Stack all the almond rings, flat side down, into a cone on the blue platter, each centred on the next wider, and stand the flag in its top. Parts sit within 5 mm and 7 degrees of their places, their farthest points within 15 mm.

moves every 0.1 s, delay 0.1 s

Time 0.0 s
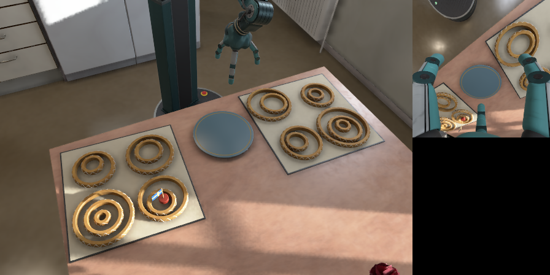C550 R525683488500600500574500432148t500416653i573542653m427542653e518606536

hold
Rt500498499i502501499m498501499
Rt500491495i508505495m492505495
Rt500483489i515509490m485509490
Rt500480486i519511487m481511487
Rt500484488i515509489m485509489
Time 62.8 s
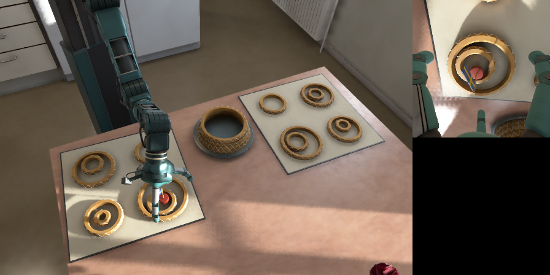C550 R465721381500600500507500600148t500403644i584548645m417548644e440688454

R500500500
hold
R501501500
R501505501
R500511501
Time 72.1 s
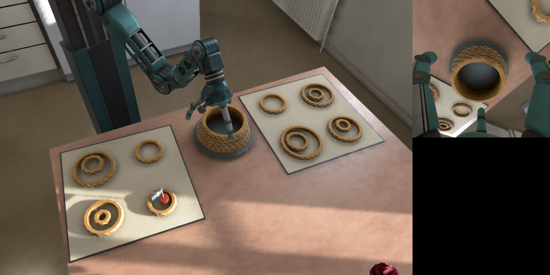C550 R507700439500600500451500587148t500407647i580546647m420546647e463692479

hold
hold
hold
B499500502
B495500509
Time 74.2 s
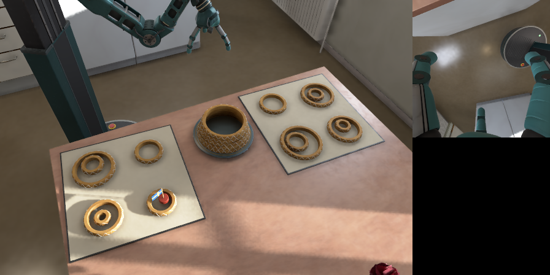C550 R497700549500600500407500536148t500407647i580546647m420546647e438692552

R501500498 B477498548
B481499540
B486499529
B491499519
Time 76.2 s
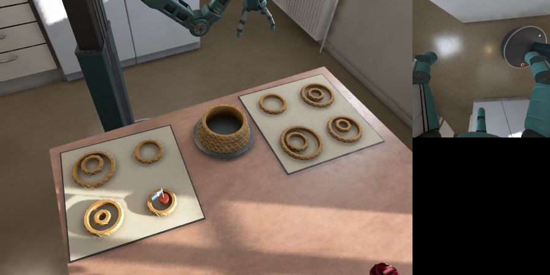C550 R551700578500600500402500518148t500407647i580546647m420546647e492692571

B555500499
B548501500
B540501500
B531500499
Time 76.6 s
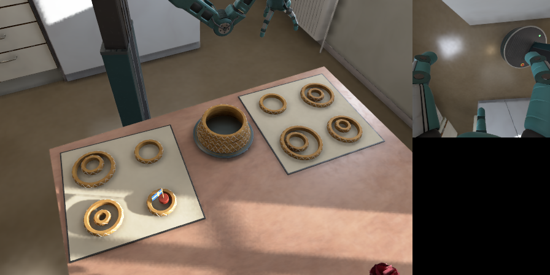C550 R576700580500600500402500519148t500407647i580546647m420546647e516692572

B521500498
B511500499
B504500496
B501500485
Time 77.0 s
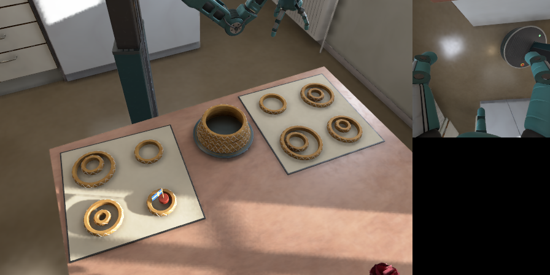C550 R586700580500600500402500519148t500407647i580546647m420546647e526692573

B502500470
R500500498500501500500 B504500456
B506500444
R502501498 B507500435
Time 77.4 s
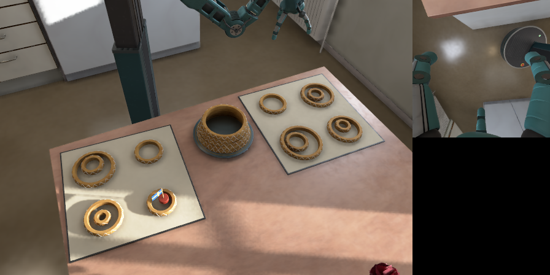C550 R587700570500600500404500526148t500407647i580546647m420546647e528692567

B507500429
B507500426
B507500426
B507500429
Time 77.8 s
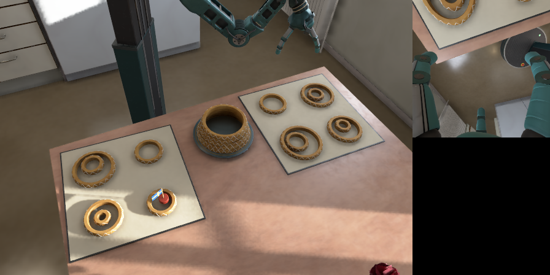C550 R590700540500600500411500546148t500407647i580546647m420546647e532692550

B506500435
R500500500 B506500444
B505500457
B503500471
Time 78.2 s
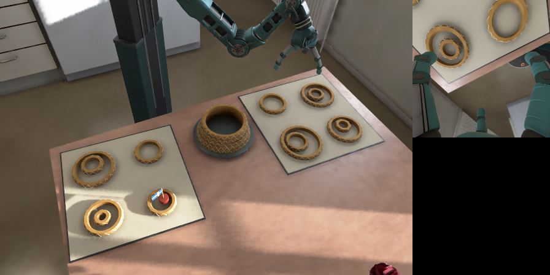C550 R588700513500600500422500562148t500407647i580546647m420546647e532692533

R500500502 B501500486
hold
hold
hold
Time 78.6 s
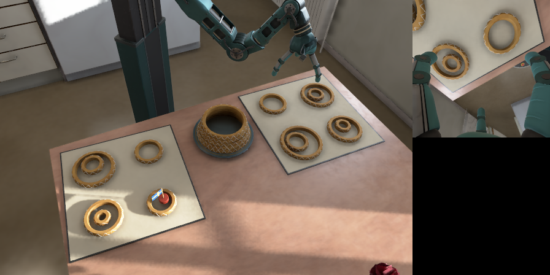C550 R586700505500600500425500566148t500407647i580546647m420546647e531692528

hold
hold
R500499497500501500500
R500499491500502500500
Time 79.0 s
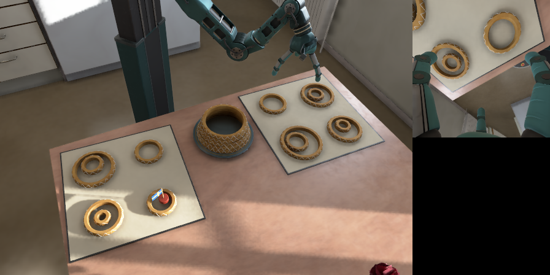C550 R586700505500600500425500566148t500407647i580546647m420546647e531692529

R500501478500505500500
R500504465500508500500
R500511454500510500500
R499518448500510500500
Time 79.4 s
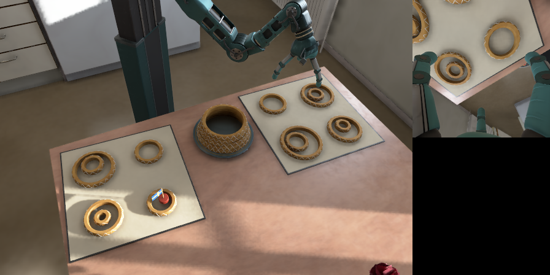C550 R586701497500600500430500571148t500407647i580546647m420546647e531691524

R499521446500510499500
R500520447499510499500
R500520447499510500500
R500519446499509500500
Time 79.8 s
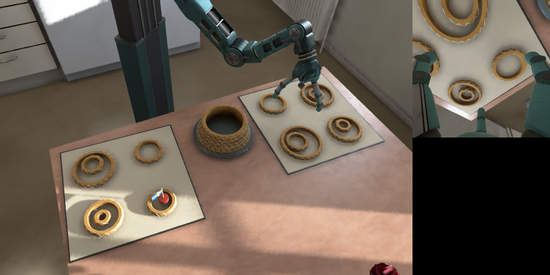C550 R586709475500600500441499581148t500407647i580546647m420546647e528689514

R500518445499508499500
R500517446499508499500
R500515453500507499500
R500512462499505499500
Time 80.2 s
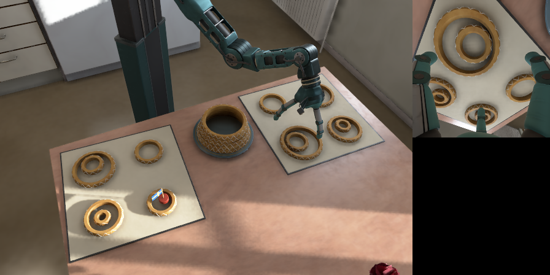C550 R586717451499600500452499588148t500407647i580546647m420546647e528682503

R500507476499503499500
R501503488499502500500
R501501496
hold
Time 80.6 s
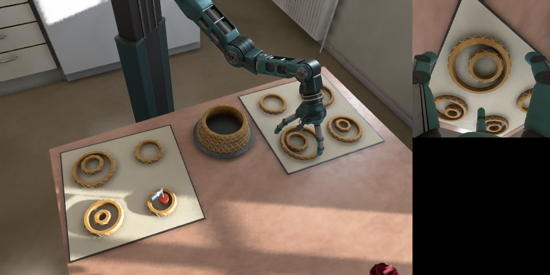C550 R586720440499600501457499590148t500407647i580546647m420546647e529675497

hold
R501505500
R502512499
R502518499
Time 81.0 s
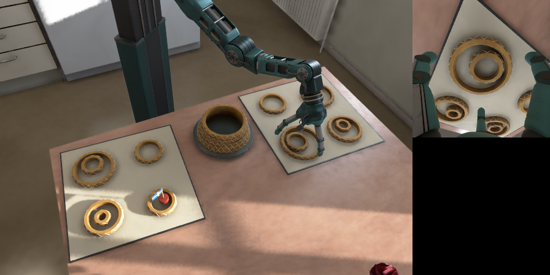C550 R586721439500600500457500590148t500407647i580546647m420546647e529675497

R501521499
R500517500
R500510500500501499500
R500504500
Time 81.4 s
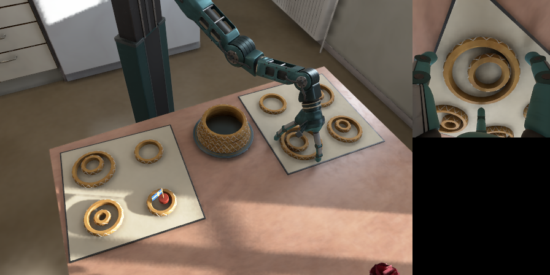C550 R587729439499600500457500590148t500407647i580546647m420546647e529675497

hold
hold
Rt500503502i498499502m500500501
Rt500505503i496498503m502499502
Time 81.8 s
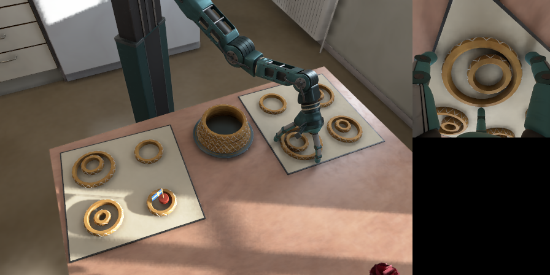C550 R587730439500600500458500591148t500407647i580546647m420546647e528675497

Rm503498503
Rt500504502i495497503m505497503
Ri495497503m505497503
Rt500502501m505497503
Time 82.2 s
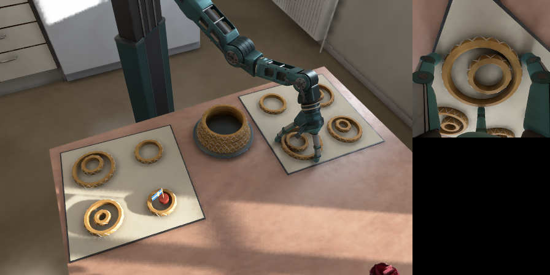C550 R587730439500600500458500591148t500412650i576544651m423544650e528675497

Rt500502501i496498501m504498502
Rt500502501i496498500m504498501
Rt500503501i501500500m501499500
Rt500504501m499501500
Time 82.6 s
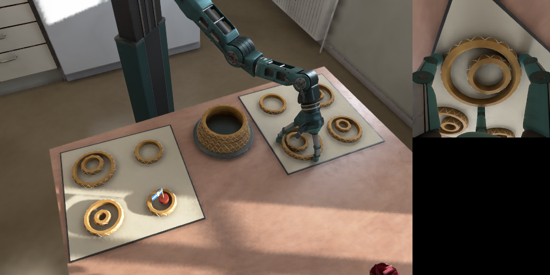C550 R587730439500600500458500591148t500415652i572542652m427542652e528675497

Rt500501501i495497502m504498502
Rt500505502i488493503m510494503
Rt500509503i483490504m516491505
Rt500511503m516491504
Ri485491504
